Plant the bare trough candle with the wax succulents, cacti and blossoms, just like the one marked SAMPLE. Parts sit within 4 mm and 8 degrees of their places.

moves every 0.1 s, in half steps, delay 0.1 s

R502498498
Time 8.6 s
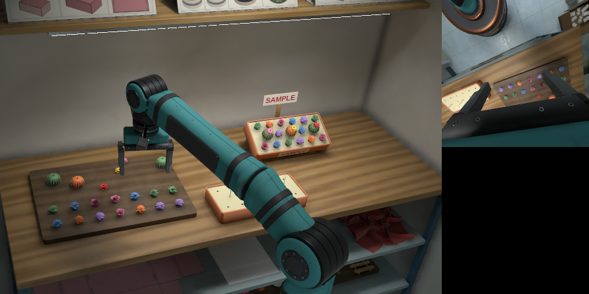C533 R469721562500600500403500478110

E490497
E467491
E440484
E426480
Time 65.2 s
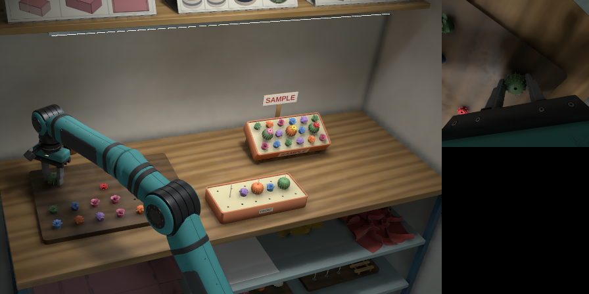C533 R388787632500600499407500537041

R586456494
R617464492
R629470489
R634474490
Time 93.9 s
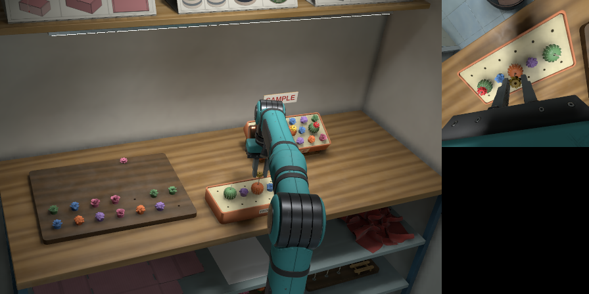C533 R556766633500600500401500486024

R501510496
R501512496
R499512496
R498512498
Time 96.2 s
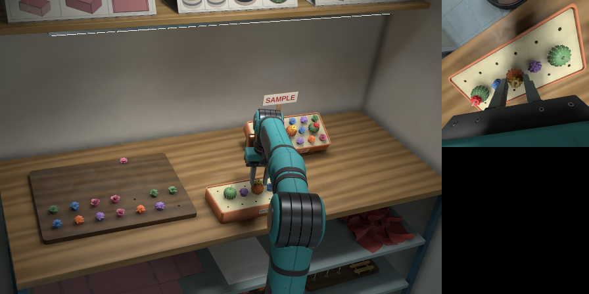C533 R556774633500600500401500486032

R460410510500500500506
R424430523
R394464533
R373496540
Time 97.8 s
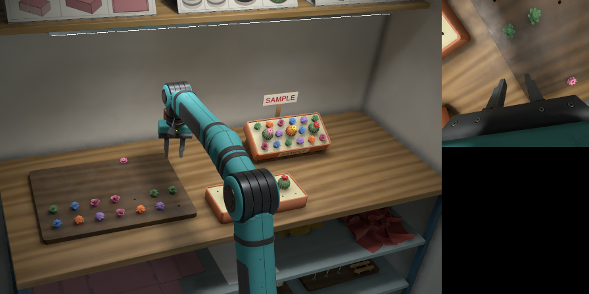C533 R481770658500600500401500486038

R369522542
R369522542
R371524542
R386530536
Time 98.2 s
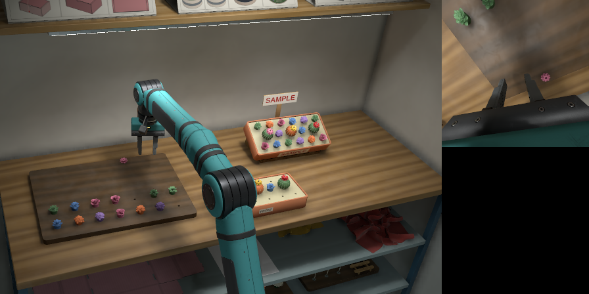C533 R458775666500600500401500486038

R407536531
R443538518
R473536508
R496524501
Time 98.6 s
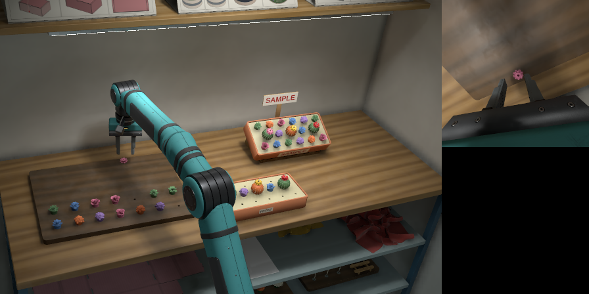C533 R440781671500600500401500486038

hold
R502502498
hold
hold
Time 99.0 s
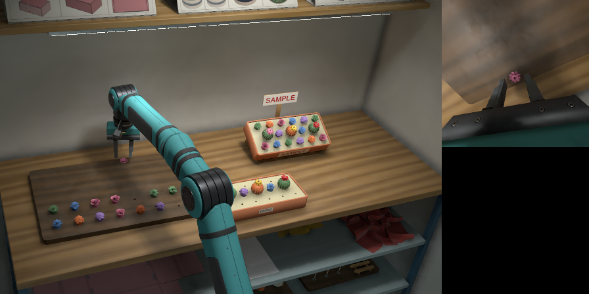C533 R439784672500600500401500486038

hold
hold
R506496499
hold
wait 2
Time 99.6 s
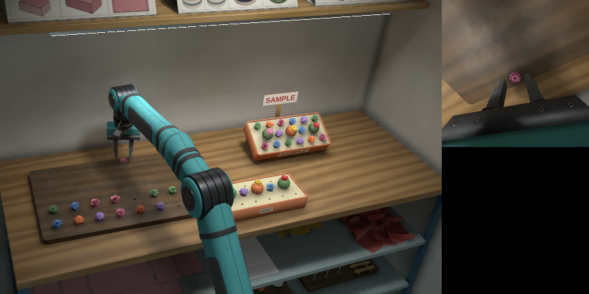C533 R440784672500600500401500486038

hold
R502504500
R502512500
R502520500
R502522498500500500497
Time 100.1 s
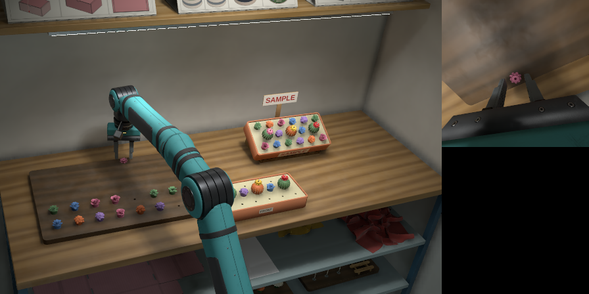C533 R440786672500600500401500486038

R502518498
R502512498500500500497
R502506498
R502500498500500500497
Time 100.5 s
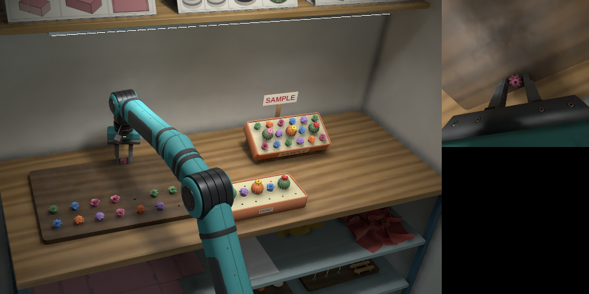C533 R440789672500600500401500486033

R502498498
R502496498500500500497
hold
R502496498500500500497
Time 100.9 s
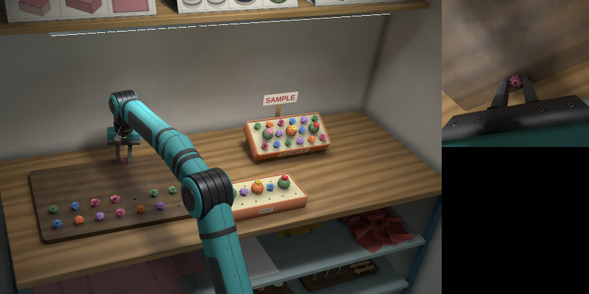C533 R440790672500600500401500486026

hold
R502498498502500500497
hold
R502496498500500500497
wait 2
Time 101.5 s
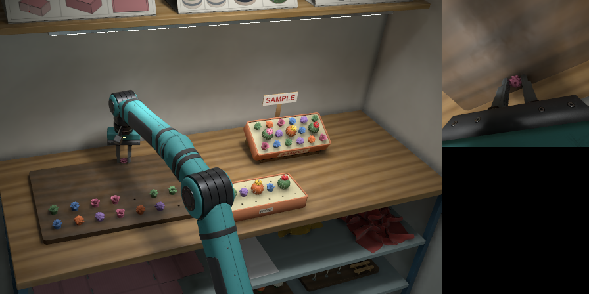C533 R440790672500600500401500486025

hold
R505476497
R513456494
R544446476
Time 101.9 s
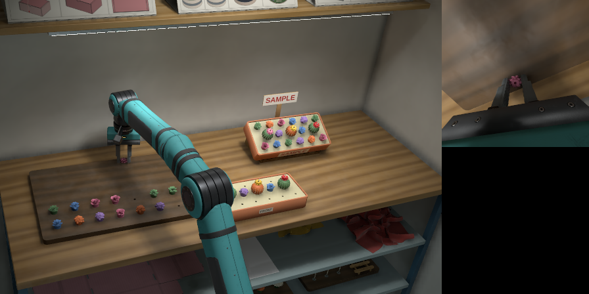C533 R440789672500600500401500486025

R581450457
R610456441
R622460437
R624464435
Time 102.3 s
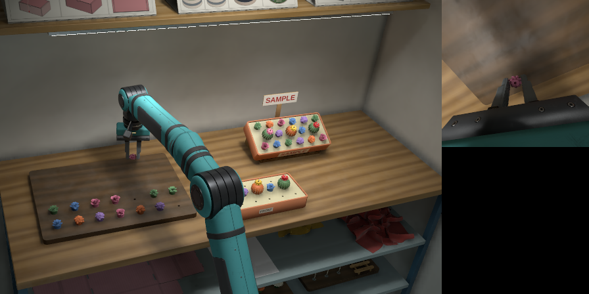C533 R451781666500600500401500486025

R624466435500500500500
R624466435
R625466433
R626466435
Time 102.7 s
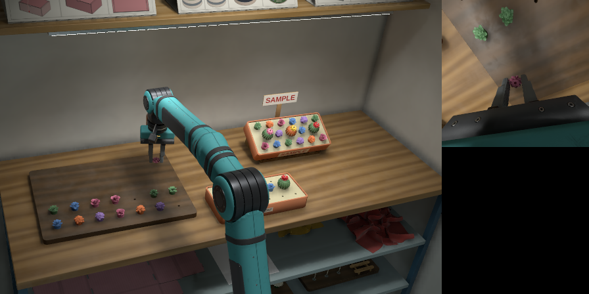C533 R472775655500600500401500486025

R625466433
R626466435
R624466435
R624466435
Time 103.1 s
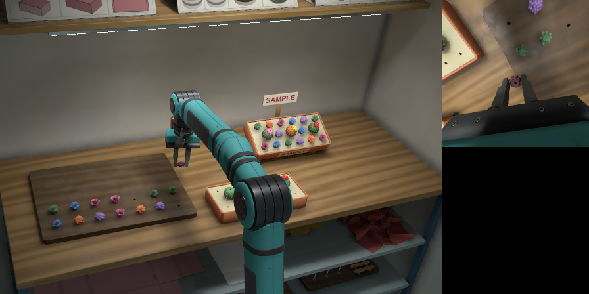C533 R494770644500600500401500486025

R625466435
R625466433
R622468435
R611480441
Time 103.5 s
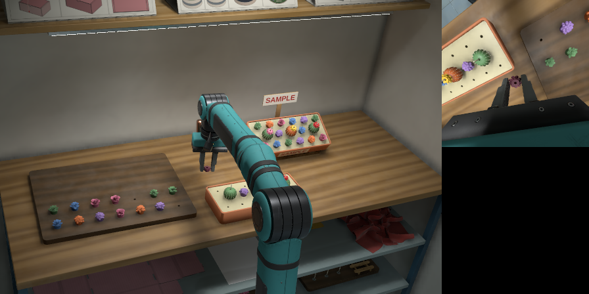C533 R515764633499600500401499486025

R594494451
R559514468
R529526482
R507524493
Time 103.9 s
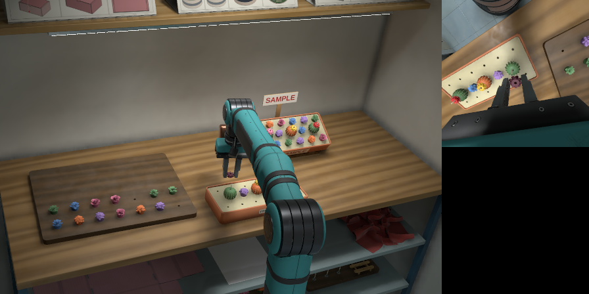C533 R532763624499600500401499486025

hold
hold
R500498498
hold
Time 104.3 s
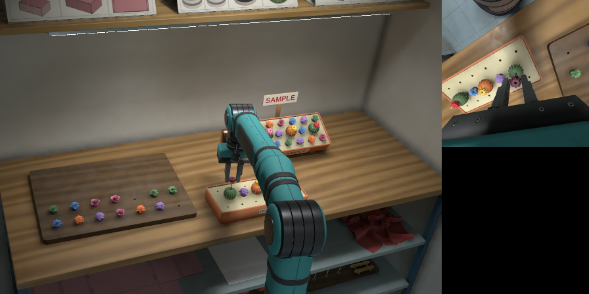C533 R533766623500600500401500486025

hold
hold
R498498498
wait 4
R500502498
R500508498
R500512500
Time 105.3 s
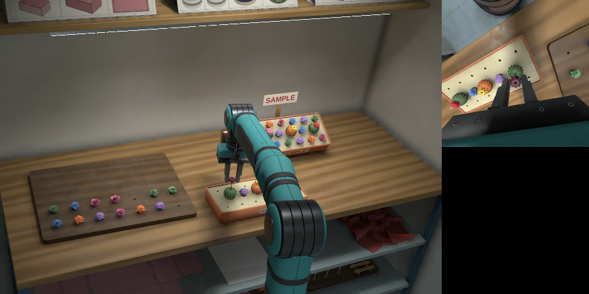C533 R533767623500600500401500486025

R500512500
R500512500
R500512498
R500512498
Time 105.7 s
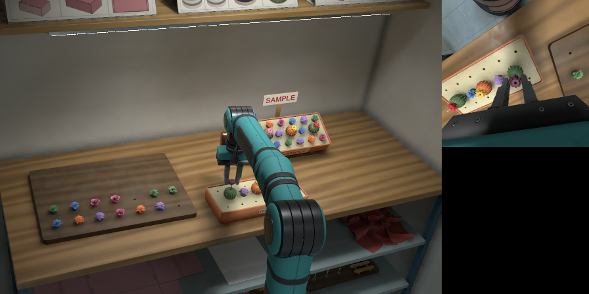C533 R533769624500600500401500486025

R500512498
R500512498
R500512498
R500512498
